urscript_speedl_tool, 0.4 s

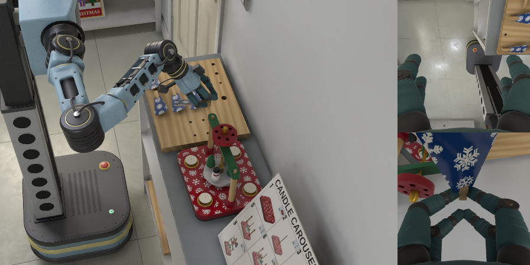R 73 1198 1159, 62 79 2, -7 3 100, 7, tips 18 -12 130, 19 11 130, -19 5 131, -19 -6 131. L -112 1156 1722, 0 100 0, 23 0 -97, 112, tips 19 66 131, 19 -66 131, -19 -66 131, -19 66 131. Base. Camera 1475, 3 76 65, 100 -4 0

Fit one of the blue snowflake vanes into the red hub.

speedl(in_tool([-0.036, -0.192, 0.010, 0.30, 0.02, 0.39]), a=5) # right
rq_move(255) # right
set_thumb([0.000, 0.000, 0.000]) # right
set_index([0.000, -0.003, -0.004]) # right
set_middle([0.000, 0.000, 0.000]) # right
set_ring([0.000, 0.000, 0.000]) # right
speedl(in_tool([0.000, 0.001, 0.000, 0.00, 0.00, 0.00]), a=5) # left
rq_move(0) # left
set_thumb([0.000, 0.000, 0.000]) # left
set_index([0.000, 0.000, 0.000]) # left
set_middle([0.000, 0.000, 0.000]) # left
set_ring([0.000, 0.000, 0.000]) # left
set_base([0.000, 0.000, 0.000])
